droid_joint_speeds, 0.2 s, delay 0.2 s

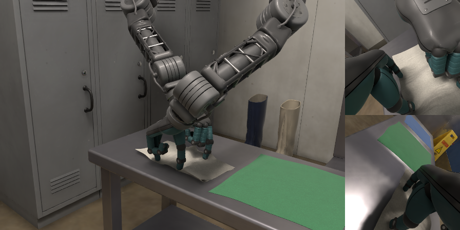R joints 51 -6 -94 50 72 -30 -35, 464 194 465, 15 -1 -99, 5 100 0, 45, tips 15 6 124, 15 88 125, 7 43 74, -10 40 66. L joints 44 16 -42 35 80 -74 -95, 559 186 466, -9 1 -100, 5 100 0, 38, tips 15 -10 124, 15 -83 126, 6 -44 75, -10 -40 66. Torso joints 145. Camera 1155 685 831, -74 -60 -30, -64 77 2

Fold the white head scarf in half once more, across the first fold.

[0.01, 0.01, 0.00, 0.02, -0.01, -0.01, 0.02, 0.53, 0.000, 0.000, 0.000, 0.000, 0.000, 0.000, 0.000, 0.000, 0.000, 0.000, 0.000, 0.000, 0.00, 0.00, 0.00, 0.00, 0.00, 0.00, 0.00, 0.60, 0.000, 0.000, 0.000, 0.000, 0.000, 0.000, 0.000, 0.000, 0.000, 0.000, 0.000, 0.000, 0.000]
